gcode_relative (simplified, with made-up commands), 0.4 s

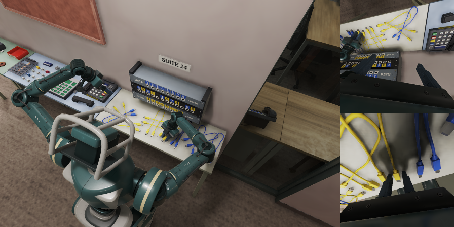R 446 -78 777, -30 22 -93, -35 -93 -10, 26. L 417 288 1110, 40 -18 -90, 40 92 0, 110. Base. Camera -128 -345 1929, 54 23 -81, 44 -90 4

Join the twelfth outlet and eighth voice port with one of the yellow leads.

T1 G91 G1 X0.1 Y0.5 Z-0.2 A0.0 B0.0 C0.0 S2.0
